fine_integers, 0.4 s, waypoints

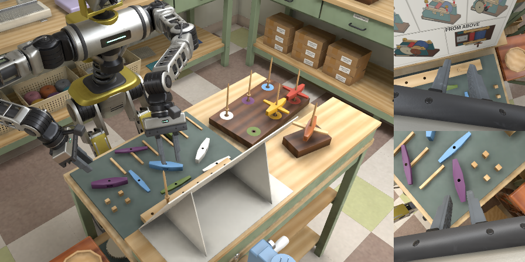R 403 -295 117, 23 43 -88, 88 -47 0, 27. L 617 -134 213, 51 -21 -83, -38 -92 0, 30. Base. Camera 1229 -530 964, -58 46 -67, 62 78 0
40326,-29545,11708,-24124,-14573,-6238,2651,61716,-13417,21293,28504,-5666,8573,2973,0,0,0

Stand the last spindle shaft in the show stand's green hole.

40339,-29537,11702,-24117,-14570,-6238,2651,61966,-15447,16225,28001,-6876,8607,2973,0,1,-2
